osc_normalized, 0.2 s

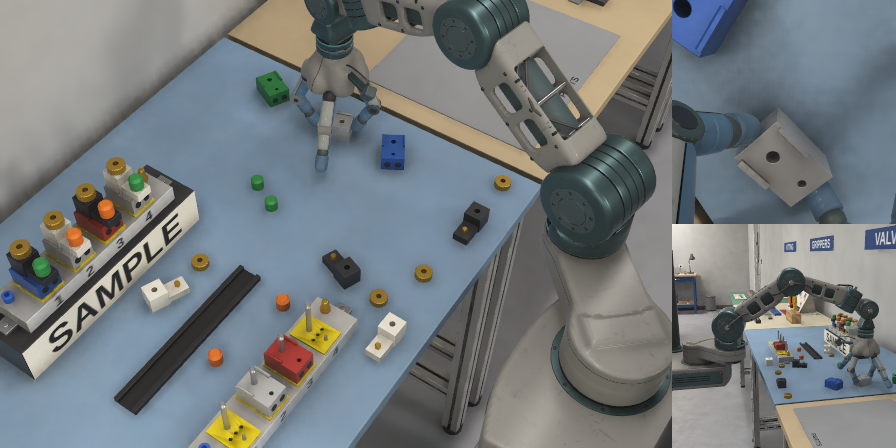R 655 -209 27, 0 0 -100, 92 40 -1, 50, tips 0 -35 157, 118 0 144, 0 34 157, -118 0 144. Base. Camera -19 742 1149, 37 -52 -77, -82 -57 0

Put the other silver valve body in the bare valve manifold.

[0.000, 0.000, 0.000, 0.000, 0.000, 0.000, 0.56, 0.000, 0.009, -0.004, -0.028, 0.000, 0.018, 0.000, -0.007, -0.001, 0.028, 0.000, 0.018, 0.000, 0.000, 0.000]
